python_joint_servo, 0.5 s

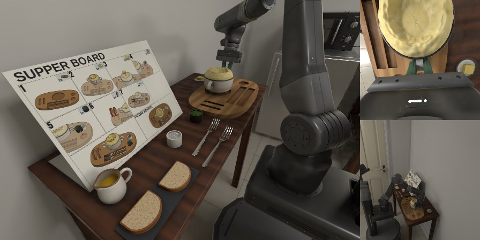R joints 36 35 73 14 84 49, 450 -290 65, -1 31 -95, 100 4 0, 15. Torso joints 308. Base. Camera 122 530 365, 50 -67 -54, -81 -59 -2
arm.servo_j([0.622, 0.605, 1.274, 0.248, 1.462, 0.853])
arm.gripper.move(0.015)
torso.move(0.308)
base.move(0.000, 0.000, 0.000)

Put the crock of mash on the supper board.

arm.servo_j([0.636, 0.626, 1.260, 0.276, 1.488, 0.835])
arm.gripper.move(0.000)
